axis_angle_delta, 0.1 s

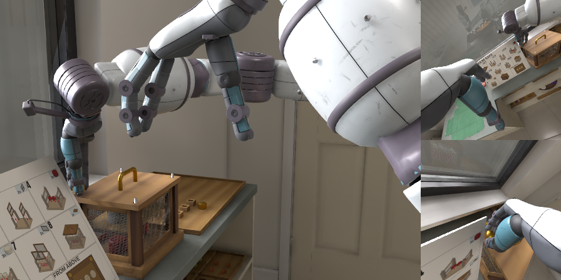R 838 225 192, -2 3 -100, 51 -86 -3, 20, tips 20 37 153, 34 77 155, 9 77 155. L 460 547 410, 0 1 -100, -100 2 0, 119, tips 21 14 152, 30 -130 154, 6 -130 154. Base. Camera 230 1171 543, 30 -93 -23, -95 -31 0

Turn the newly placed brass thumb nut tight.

right position: 0.0 0.0 0.1; rotation: -0.85 -0.17 0.51 0.2; gripper: 2.1; thumb: 0.0 -0.1 0.0; index: 0.0 0.1 0.0; middle: 0.0 0.1 0.0
left position: 0.0 0.0 0.0
base: 0.0 0.0 0.0
